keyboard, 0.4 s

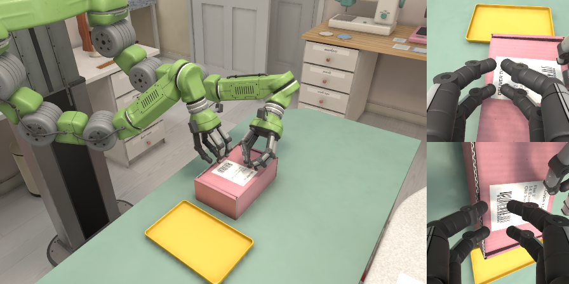R -6 605 806, 32 91 -25, 73 -41 -55, 21, tips 18 -19 147, 18 19 147, -18 18 146, -18 -19 147. L 93 596 758, -41 61 -67, -83 5 55, 4, tips 18 10 146, 18 -10 146, -18 -10 147, -18 11 148. Base. Camera 1517, -2 57 82, 100 3 0

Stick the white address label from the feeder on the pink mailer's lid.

R> d16 r1 s13 i4 j5 z2 L> d53 r34 w55 x1 ring 0 -2 -1
